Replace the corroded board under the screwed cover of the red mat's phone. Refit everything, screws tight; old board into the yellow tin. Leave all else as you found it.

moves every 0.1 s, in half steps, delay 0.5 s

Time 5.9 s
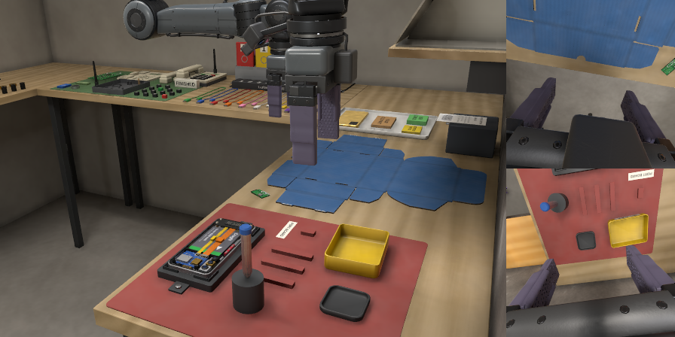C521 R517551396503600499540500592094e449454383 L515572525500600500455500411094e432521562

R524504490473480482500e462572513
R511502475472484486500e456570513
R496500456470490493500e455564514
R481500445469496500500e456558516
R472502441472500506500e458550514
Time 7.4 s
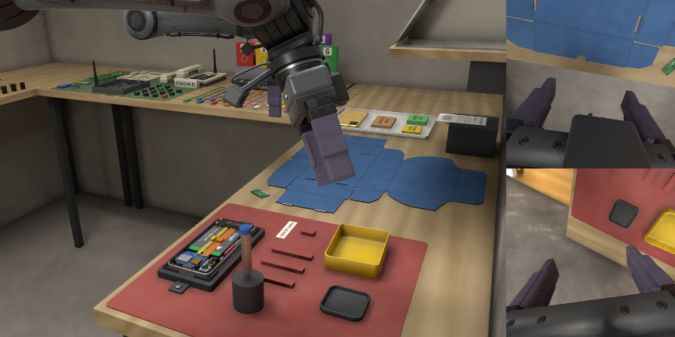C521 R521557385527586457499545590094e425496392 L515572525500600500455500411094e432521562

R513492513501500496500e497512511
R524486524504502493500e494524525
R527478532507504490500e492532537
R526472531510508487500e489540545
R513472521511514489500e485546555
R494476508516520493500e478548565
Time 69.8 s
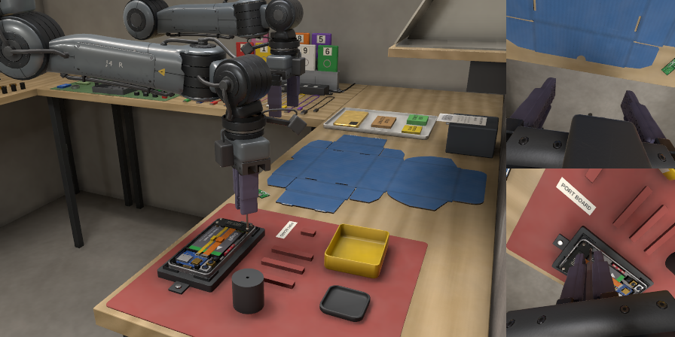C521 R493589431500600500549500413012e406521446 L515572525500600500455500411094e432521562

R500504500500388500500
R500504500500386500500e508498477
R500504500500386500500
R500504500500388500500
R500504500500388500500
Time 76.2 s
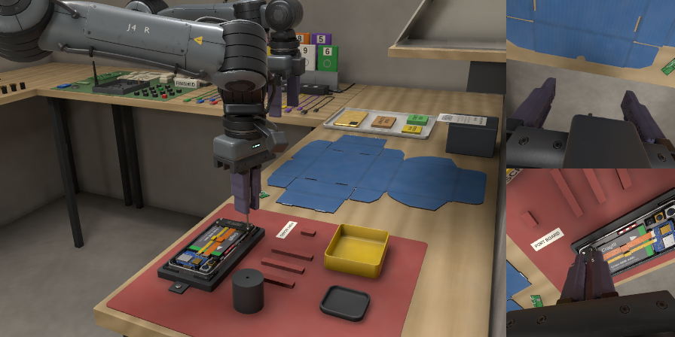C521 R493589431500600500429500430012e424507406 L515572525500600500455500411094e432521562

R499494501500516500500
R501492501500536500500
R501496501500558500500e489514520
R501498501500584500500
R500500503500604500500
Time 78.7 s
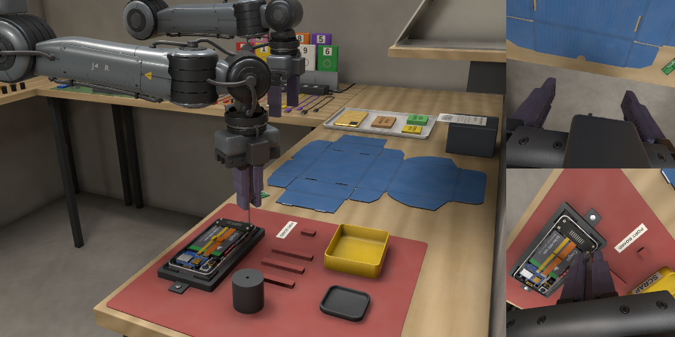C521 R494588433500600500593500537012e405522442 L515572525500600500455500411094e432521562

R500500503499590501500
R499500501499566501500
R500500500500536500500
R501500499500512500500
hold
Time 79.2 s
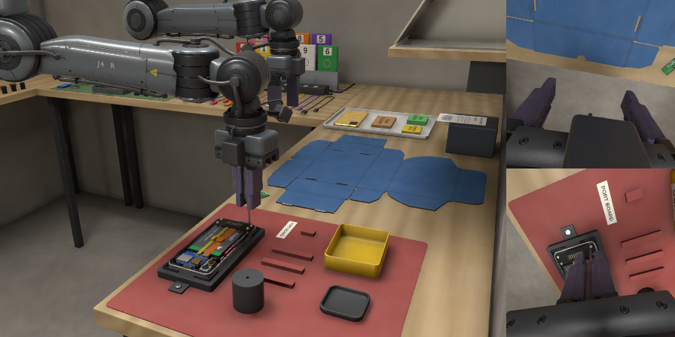C521 R494588433500600501575500434012e405522445 L515572525500600500455500411094e432521562

hold
hold
hold
hold
R501502501
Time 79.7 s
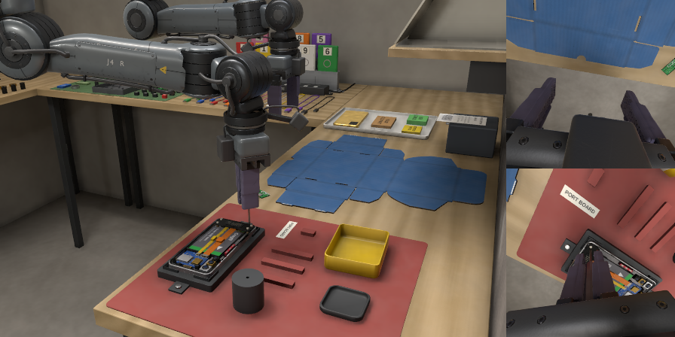C521 R494588434500600500531500405012e407521447 L515572525500600500455500411094e432521562

R504506501
R504506501
R501506501
hold
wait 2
R500502500500474500500
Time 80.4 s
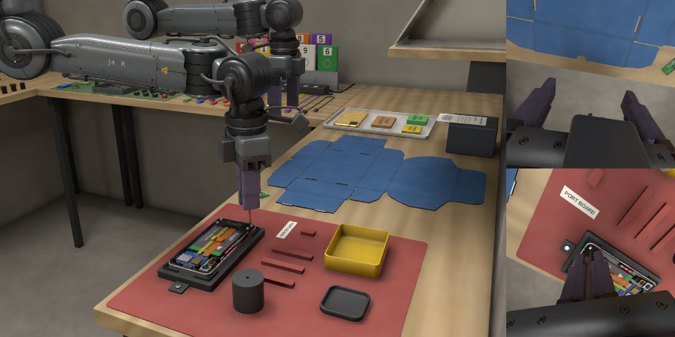C521 R494589434500600500532500405012e408521447 L515572525500600500455500411094e432521562

R500504500500444500500
R500504500500416500500
R500504500500394500500
R500504500500386500500
R500504500500386500500
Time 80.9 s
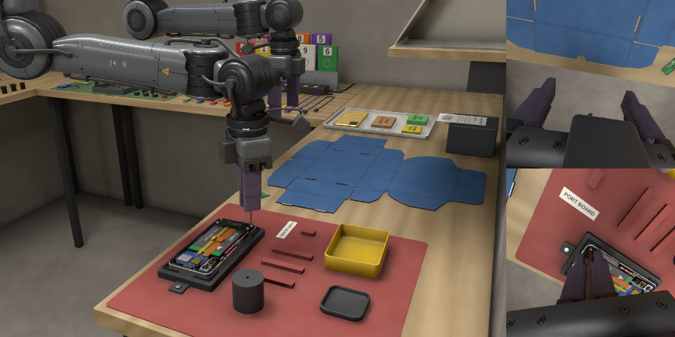C521 R494589434500600500534500406012e408521447 L515572525500600500455500411094e432521562

R500504500500384500500
R501504501500384500500e504498479
R501504501500386500500
R501504501500386500500
R501504501500384500500
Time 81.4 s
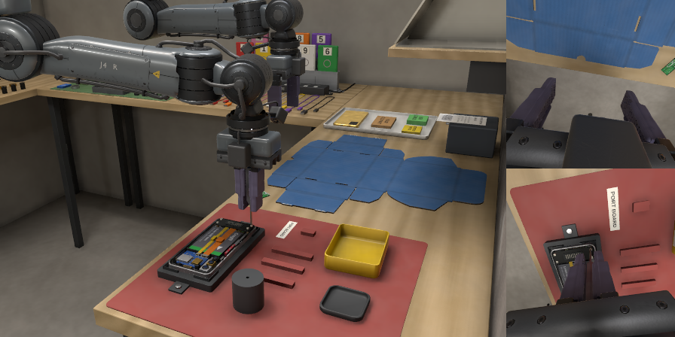C521 R495589434500600500595500468012e406522444 L515572525500600500455500411094e432521562

R501504501500384500500
R501504501499386499500
R501504501499386499500
R501504501501384499500e527488459
R501504501501384499500
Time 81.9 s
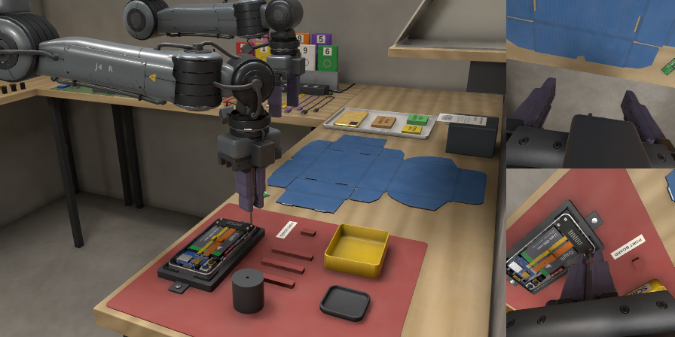C521 R495589434500600500572500569012e407521440 L515572525500600500455500411094e432521562

R500504503500384500500
R500504503499386499500
R500504503500386497500
R500504503501384499500
R500502503500384500500
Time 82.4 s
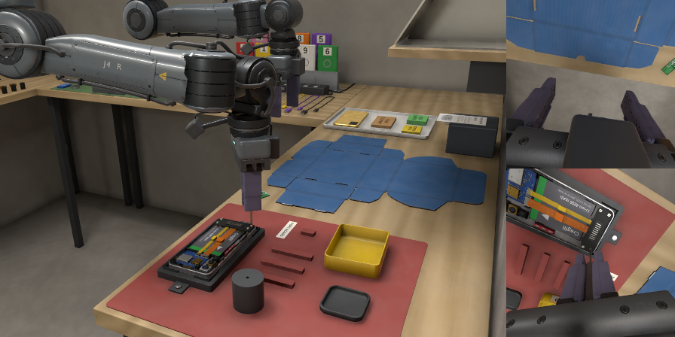C521 R495589434500600500471500596012e413519433 L515572525500600500455500411094e432521562

R500502503500384500500
R499504501501384499500
R499504501501386499500
R499502501500386497500
R500502500499388499500e514478472
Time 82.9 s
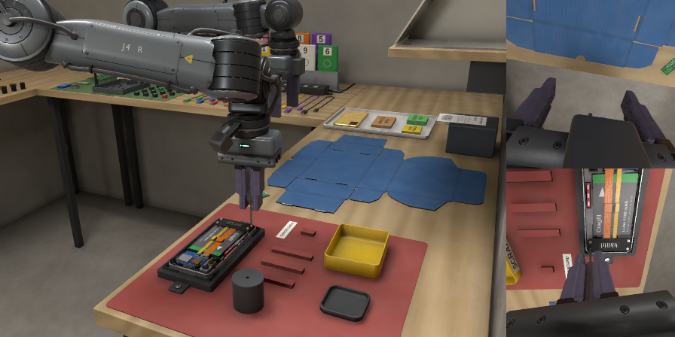C521 R495589434500600500404500529012e421513419 L515572525500600500455500411094e432520562

R500504500500408500500
R500504500500432500500
R501504501501462499500
R501504501500486500500
hold
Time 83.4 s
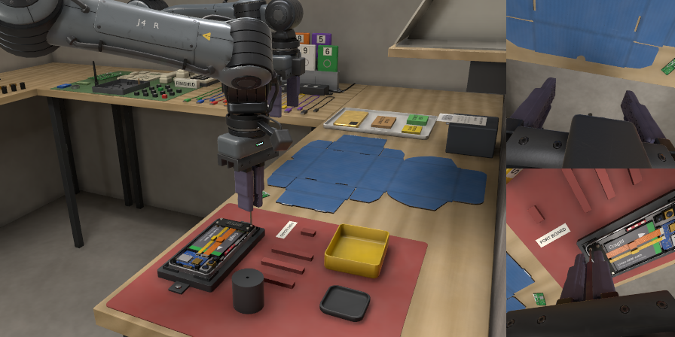C521 R494589434500600500438500421012e426506407 L515572525500600500455500411094e432520562

hold
R501498501501508499500
R501494501501518499500
R501494501501534499500
R500496500500554500500
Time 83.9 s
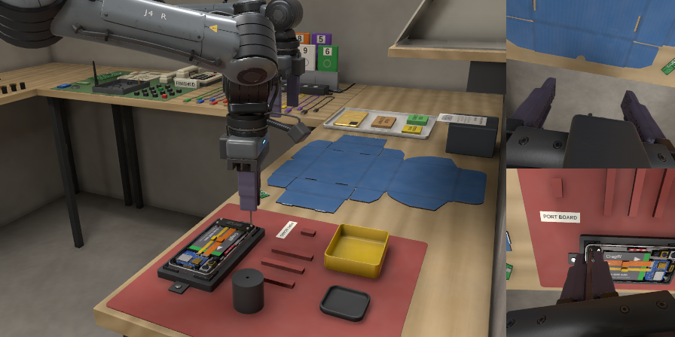C521 R494589434499600500477499403012e429502404 L515572525500600500455500411094e432521562

R499498501500578500500
R500500503500598500500
R501500501500606500500e480528534
R501500499500608500500
R500502500499608501500
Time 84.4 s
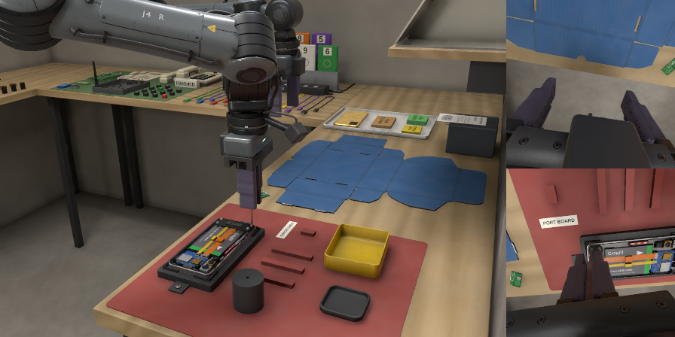C521 R495589434500600500458500409012e428503404 L515572525500600500455500411094e432521562

R500502500499608501500
R500500500499608499500
R500500500499606499500
R501500499500606500500e476524552
R503500500500608500500
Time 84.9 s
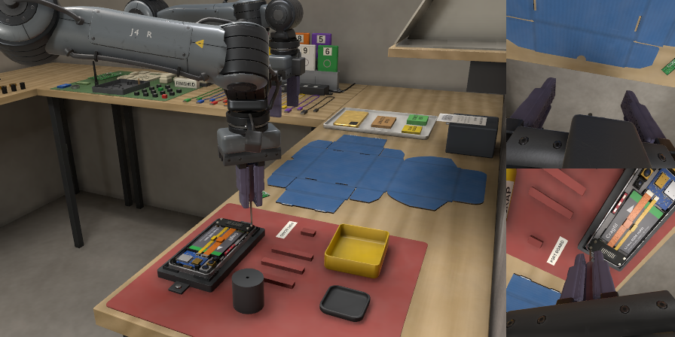C521 R495588434500600501402500482012e424509411 L515572525500600500455500411094e432521562

R500500500500608500500
R499500499499606499500
R499500499499606499500
R499500499500608500500
R500500497500606500500
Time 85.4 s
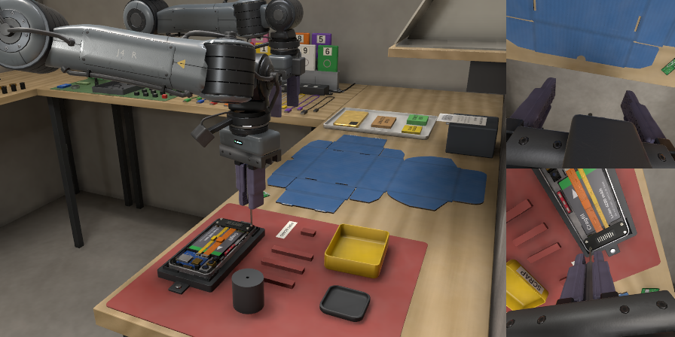C521 R495588434500600500435500576012e419515423 L515572525500600500455500411094e432521562

R501500499499606499500
R500500500499606499500
R497500500500606500500
R499498499500606500500
R500500500499606499500
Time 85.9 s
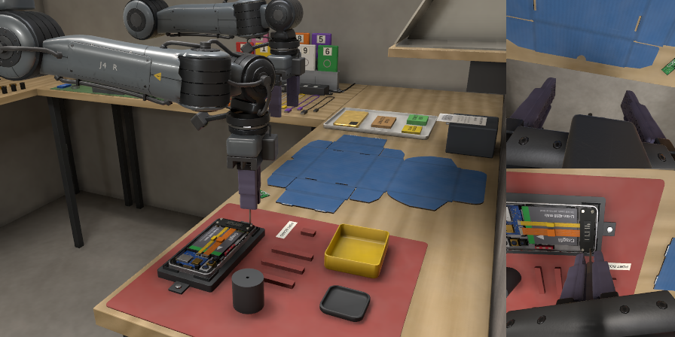C521 R495589434500600500533500594012e411520435 L515572525500600500455500411094e432521562

R500500500499608499500
R497500500500608500500
R500500500500608500500
R500500500499606501500
R499500501499606501500
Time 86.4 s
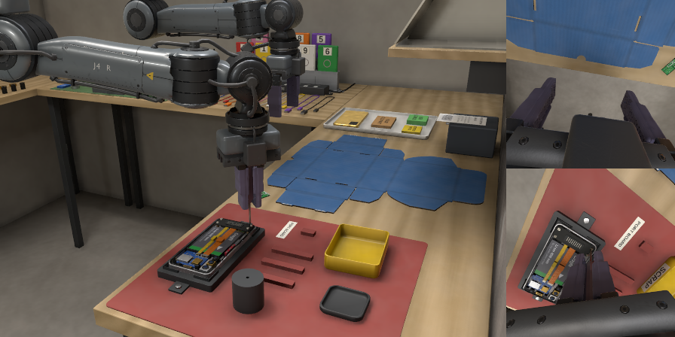C521 R494588434500600500598500520012e406521441 L515572525500600500455500411094e432521562

R499500501499606499500e501500504
R500500500499606499500
R499500499500604500500
R501498501500588500500
R501500501499564501500e521496513
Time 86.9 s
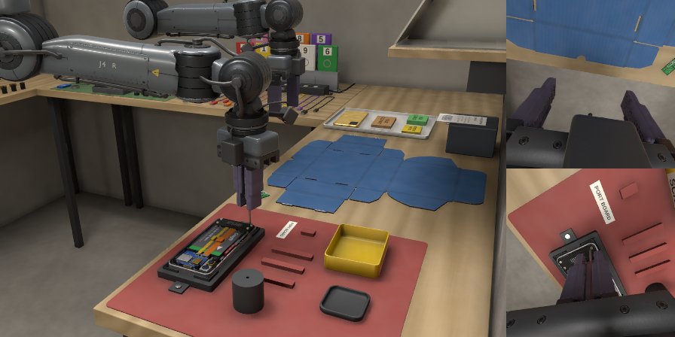C521 R494588434500600500567500426012e405522445 L515572525500600500455500411094e432521562

R500500500499534501500
R499500501500510500500
hold
hold
R501500501500500500500
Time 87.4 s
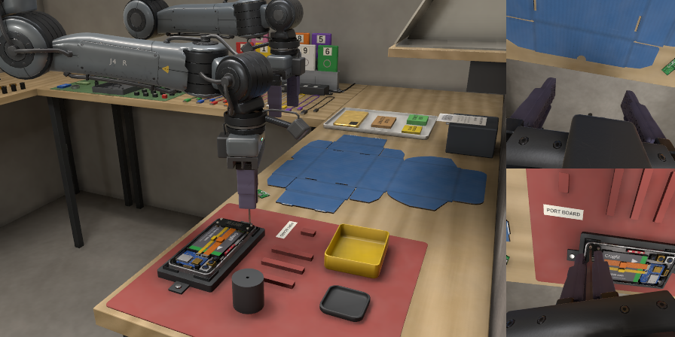C521 R494588434500600500486500401012e407521447 L515572525500600500455500411094e432521562

hold
hold
R501500499
R504502499
R504504499
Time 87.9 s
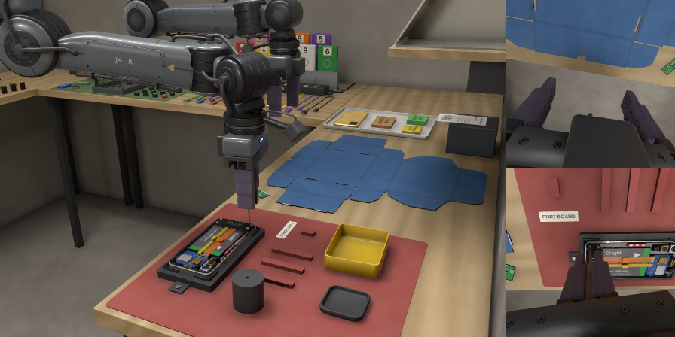C521 R494589434500600500471500404012e409521449 L515572525500600500455500411094e432520562

R503506500
hold
hold
hold
R500502500500474500500
R500502500500446500500
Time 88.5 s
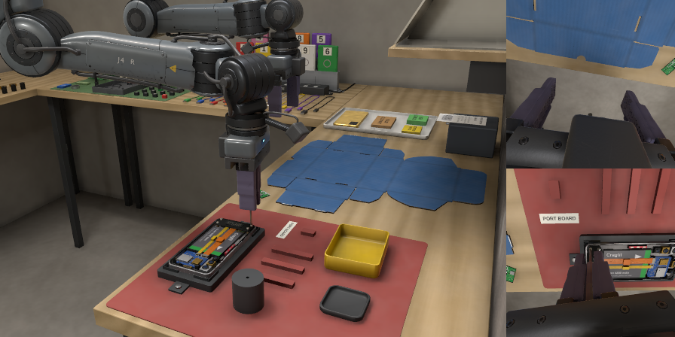C521 R494589434500600500471500404012e410520449 L515572525500600500455500411094e432520562

R500502500500420500500
R500502500500400500500
R501502499500392500500
R500502500500388500500
R500502500500388500500
R500502500500390500500
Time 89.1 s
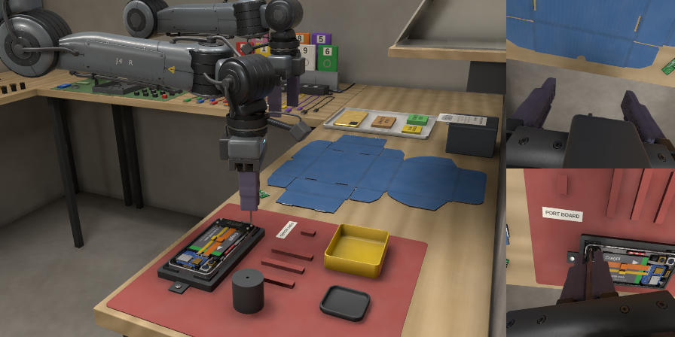C521 R494589434500600500485500401012e409521448 L515572525500600500455500411094e432520562

R501502499500390500500
R501502499500390500500
R501502501500390500500
R501502501500390500500
R501502501500390500500
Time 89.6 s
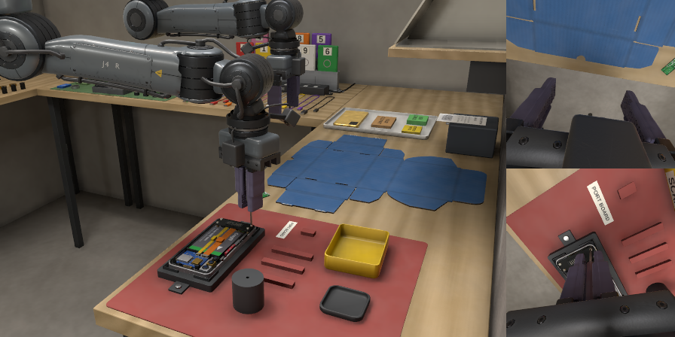C521 R495589434500600500579500439012e406521444 L515572525500600500455500411094e432520562

R501502501500390500500
R501502501500390500500e518496476
R501502501500390500500
R501502501500390500500
R501502501500390500500
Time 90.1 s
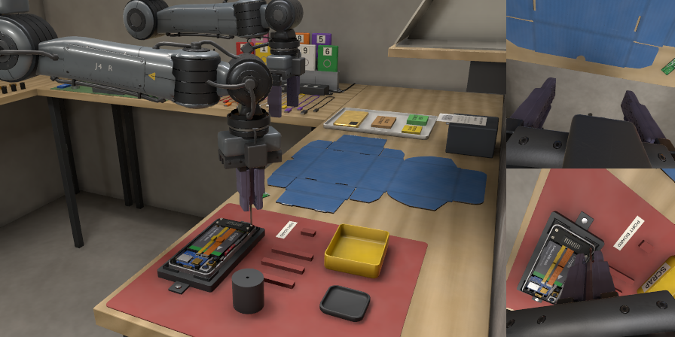C521 R495589434500600500596500529012e406521441 L515572525500600500455500411094e432520562

R501502501500390500500
R501502501500390500500
R501502501500392500500e530482448
R501502501501392499500
R501502501501390499500
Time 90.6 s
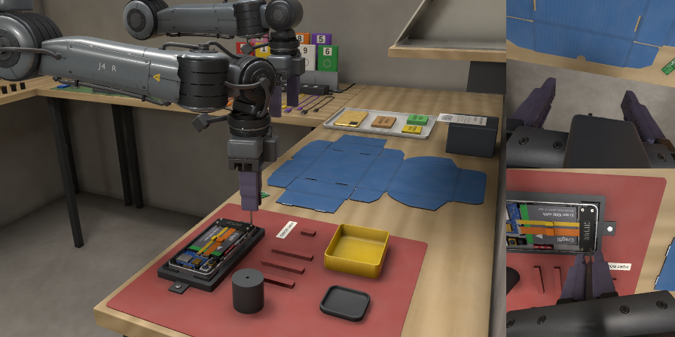C521 R495589434500600500523500597012e410520435 L515572525500600500455500411094e432521562

R500502503499390499500
R499502501499390499500
R500502500501390499500
R500502500501392499500
R500502500500392500500
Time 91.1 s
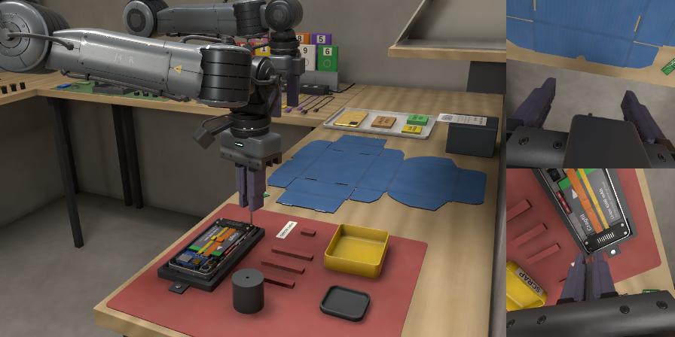C521 R495589434500600500420499560012e418516424 L515572525500600500455500411094e432521562

R500502500499392499500e517478472
R500502500499396499500
R500502500500412500500
R500502500500434500500
R501502501501464499500
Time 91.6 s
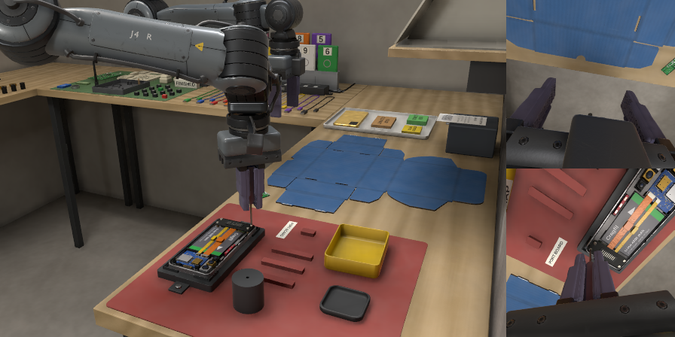C521 R495589434500600500408500461012e424509411 L515572525500600500455500411094e432521562

hold
R501502501
hold
hold
R501498501500508500500
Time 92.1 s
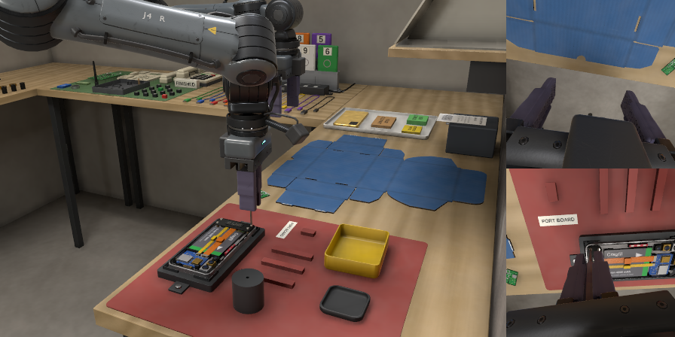C521 R494589434499600500467500406012e429503404 L515572525500600500455500411094e432521562

R501494501500518500500
R501494501500536500500
R501496501500556500500
R501498501500580500500
R501500501499598499500e480526528
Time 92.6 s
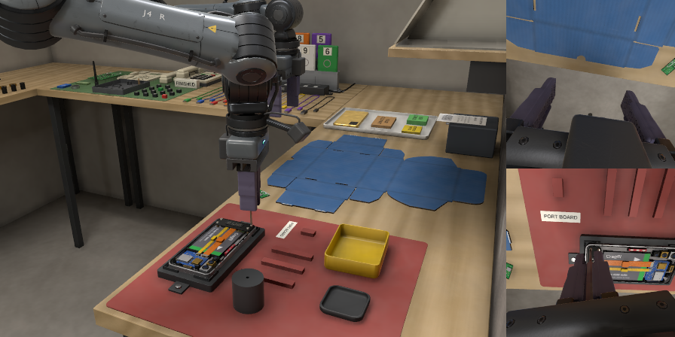C521 R494589434500600500477500403012e429502403 L515572525500600500455500411094e432521562

R500500500499604499500
R499500501500608500500
R500500500500608500500
R501500499500606500500
R501500499500606500500e482524547
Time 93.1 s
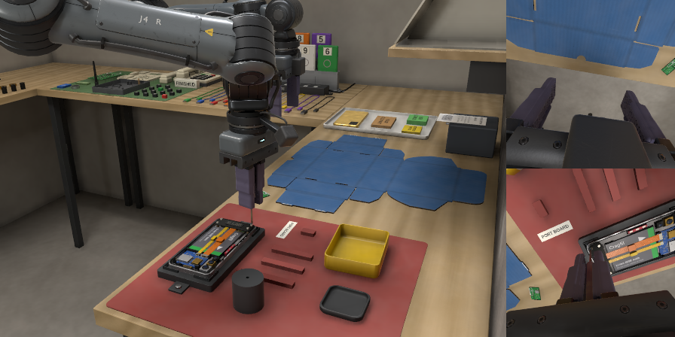C521 R495588434500600500430500429012e427505406 L515572525500600500455500411094e432521562

R500500500500608500500
R499502501500608500500
R501500499500608500500
R501500499500606500500
R500500500499606501500
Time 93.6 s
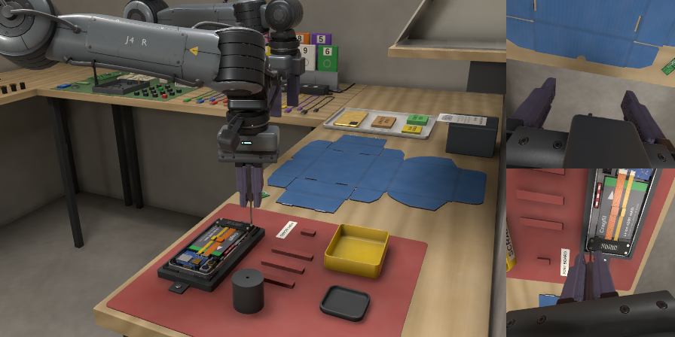C521 R495588434500600500403500523012e422512415 L515572525500600500455500411094e432521562

R499500499497608500500
R499500499499608499500
R499500499499606499500
R500500500500606500500
R501500499500606500500
